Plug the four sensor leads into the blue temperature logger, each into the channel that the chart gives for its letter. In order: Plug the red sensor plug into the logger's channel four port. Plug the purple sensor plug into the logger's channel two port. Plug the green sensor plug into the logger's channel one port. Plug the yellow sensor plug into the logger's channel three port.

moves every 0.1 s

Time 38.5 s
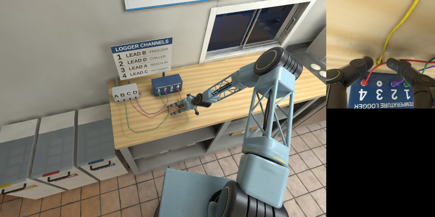C555 R537754444464579550416496447025t500474675i530624658m500522678r470622659e601599367

R489502522
R492502518
R496501510
hold
R500501500
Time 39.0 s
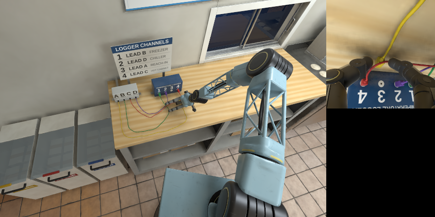C555 R533754451465579550416496447028t500474676i530624657m500525678r470625657e597602369

hold
Rm500500499
R499497501500502501500
R499492503500504501500
R497491506500506500500
R494495508500509500500
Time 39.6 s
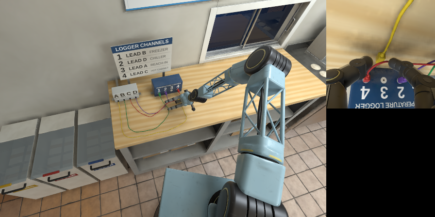C554 R532752453467578553412496452028t500473676i530624657m500525678r470625657e594599370

R493501507500508500500e475495507
R496505504e488502504
R500506501m500499500e496504502
R501506499e498506502
R500504500m500499501e499503501
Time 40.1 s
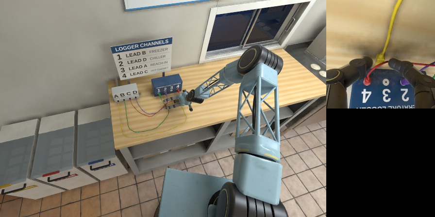C554 R531754454470578554410495457028t500473676i530624657m500525678r470625657e588599372

Re501502500
R500501500
hold
R500501500499500500500m500498499
Rt500504500m500494499
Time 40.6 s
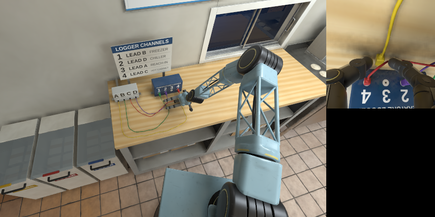C555 R531754454470579554410496457028t500473676i530624657m500524678r470625657e588599372

hold
Rt500505500m500495500
Rt500501500m500495500
Rt500499500m500495500
Rt500499500m500494500
Rm500494500
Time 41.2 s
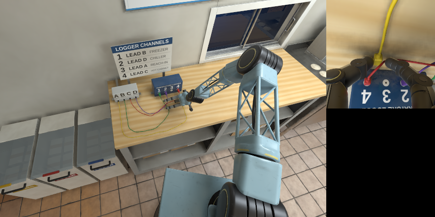C555 R531754454471579554410496457020t500475676i530624657m500518679r470625657e588599372

Rm500493499
R500501500m500493499
Rm500493499
Rm500493499
Rt500501500m500496499
Rt500510497i500497503m500485493r500497503
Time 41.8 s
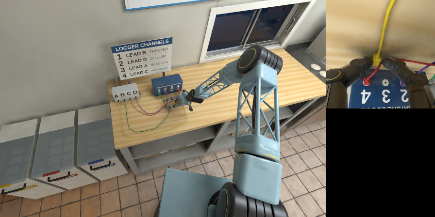C554 R531754454470579554410496457015t500474676i530624657m500513679r470625657e588599372

Rt500520493i500493506m500471485r500493506
Rt500529488m500460475r500493506
Rt500528487i500492506m500460474r500492506
Ri500492506r500492506
Rt500524490i500492506m500463478r500492506
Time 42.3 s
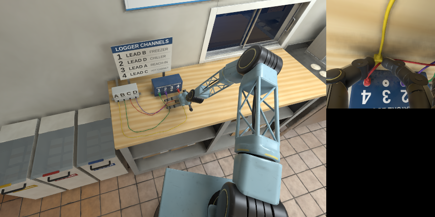C555 R531754454470579554410496457010t500478675i530614665m500511678r470614665e588599372

Rt500518493i500492505m500470484r500492505
Rt500513496i500492505m500477489r500492505
Rt500515495i500492505m500474487r500492505
Rt500518493i500492505m500469482r500492505
Rt500521491i500492505m500465479r500492505
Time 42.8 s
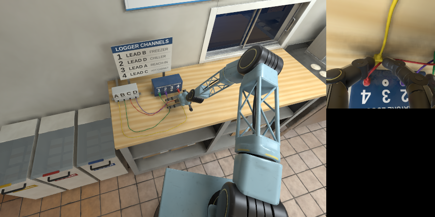C555 R531754454470579554410495457011t500478675i530607670m500512679r470602673e588599372

Rt500524490i500492505m500461476r500494503
R506500495t500526488m500458473
R513499489t500527488
R520499482t500526488i500495503r500498500
R522498479r500498501
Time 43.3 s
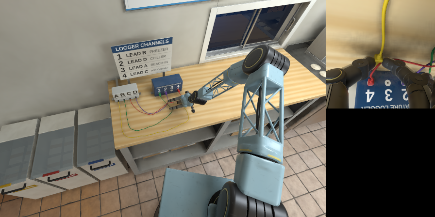C555 R536753449470579554409494458010t500479675i530604672m500512679r470596676e592598370

R519487482r500498501
R511472490e511472488
R497463500t500525489m500459474e495467492
R483463509500500499500t500524490m500461476r500499500e480468497
R469475519500501499500t500525489i500499500m500459474e465479505
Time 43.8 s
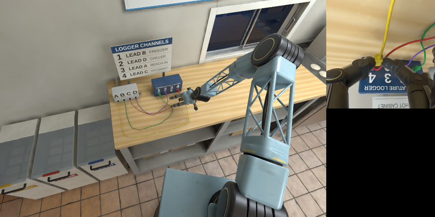C554 R536739448471579554410496458009t500479675i530601674m500511678r470594677e594586366

R459489526t500522490m500462477r500499500e454494512
R460504528500501500500t500520492i500498501m500466481
R468514527t500514495i500496502m500474487r500498501
R479518522500501500500t500511496m500478489
R489519516t500514495i500498501m500474487r500500501
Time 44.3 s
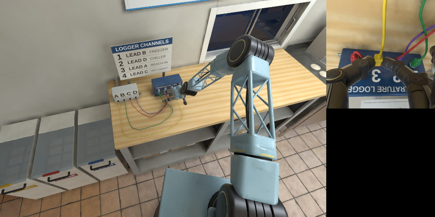C555 R520743461472579554409495459010t500478675i530597676m500511679r470592677e575590372

R495513510t500516494i500499500m500471485r500501500
Rt500511496i500499500m500479490
Rr500500499
Ri500498501
Rt500512496r500501499
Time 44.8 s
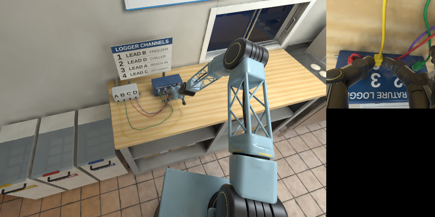C554 R519746463472579554409496459010t500478675i530595676m500511679r470593677e573594374

R501500499499500500500
R504500495496500499500
R506499489491500497500
R509499484486500496500t500513496i500500499m500477489
R510499481483501495500t500516494m500473486r500501500
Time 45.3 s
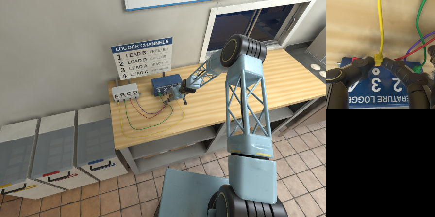C555 R522746458475587543409493460010t500478675i530594677m500511678r470594676e569589373

R513500479482501494500t500519493m500469483
R512499477481500494500t500522491i500501500m500465480
R514500473481500494500t500525489m500462477
R517502470482501495500t500527487m500459473
R519505466483501495500e485497499
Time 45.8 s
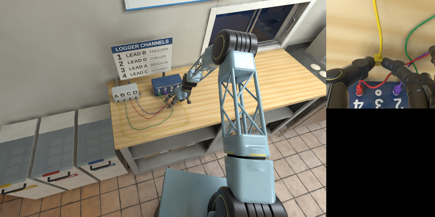C555 R529747444483597515408490463009t500478675i530595676m500510678r470595676e558583372

R519506467486500496500e489498499
R514505472489500497500e493499500
R511503480492500497500
R506501490
Rt500525489i500499500m500460475r500499500
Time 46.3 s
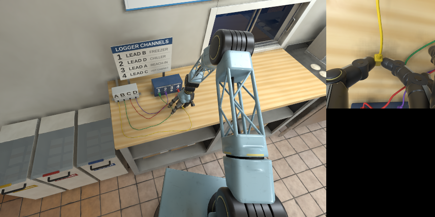C555 R535749433487599501407489465009t500478675i530595676m500510678r470595676e555582372

Rt500520492i500497501m500467481r500497501
R500500500t500515495i500495502m500475487r500495502
Rt500512496i500497501m500479490r500497501
R499495501503500501500i500499500r500500501
R498489502508500503500i500502499r500502499
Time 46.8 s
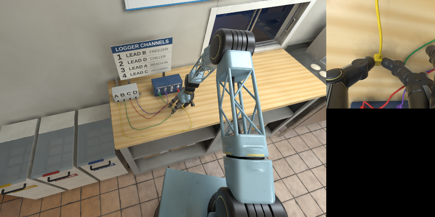C555 R535747434487599504407489464010t500477676i530591678m500511678r470592678e556582371

R497483502513500504500
R497480502515500504500t500514495i500503499m500477489r500502499
R495477506517500505500t500513495m500479490
R492478510518500505500t500516494m500475487
R489481518518500505500t500519493m500471485
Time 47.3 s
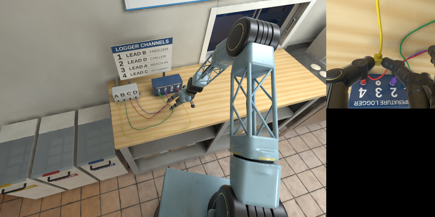C555 R531737438480593531408493462010t500477676i530594677m500510678r470594677e566571367

R484485527517499505500t500521491m500468482
R480492538515499505500t500524489m500464478
R477498544512499504500t500526488m500461475
R477504545510500504500t500527487m500459473
R479509541509500503500
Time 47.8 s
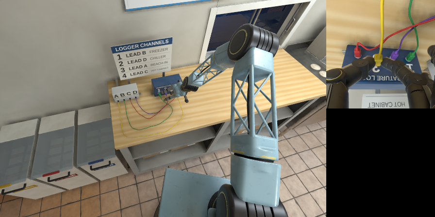C555 R521734458473582550409495460009t500478675i530594677m500510678r470594677e571578369

R486518527506500502500m500459474
R493525513504500501500
R498528503e507529508
R500524500e508525506
R501514500t500525489m500462476e505514503
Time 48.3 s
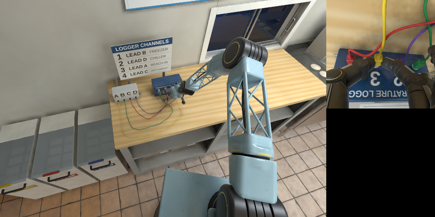C555 R518746464473580554409496460009t500478675i530594677m500510678r470594677e571593374

Rt500519492i500498501m500469482r500497501e502505501
Rt500517493m500471484r500498501
Rt500512496m500478490r500498501
Ri500499500m500479490
R499501503500501500500t500514495i500501499m500477489r500501499
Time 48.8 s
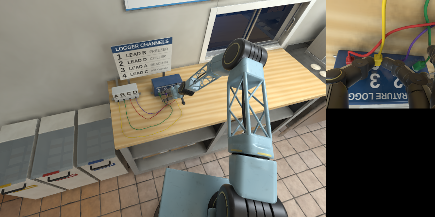C555 R518746464472579554409496460010t500477676i530592677m500511678r470592678e572594374

R498501505500503500500t500517494m500473486r500502499
R497500507t500516494i500501500m500474487r500501499
R497500507t500513496m500479490
R499500507t500514495m500477489
R499500507t500517494m500473486r500501500
